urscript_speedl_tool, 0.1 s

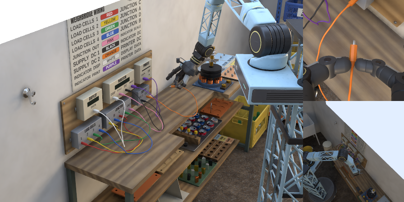R 152 1095 2361, -57 82 -11, -18 1 98, 5, tips 0 -16 159, 30 94 176, 0 12 161, -30 105 172. Base. Camera 2041, 0 45 89, 100 -1 0

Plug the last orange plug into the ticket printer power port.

speedl(in_tool([0.070, -0.003, -0.044, -0.36, 0.02, 0.63]), a=5)
rq_move(255)
set_thumb([0.000, 0.000, 0.000])
set_index([0.000, 0.000, 0.000])
set_middle([0.000, 0.000, 0.000])
set_ring([0.000, 0.000, 0.000])
set_base([0.000, 0.000, 0.00])
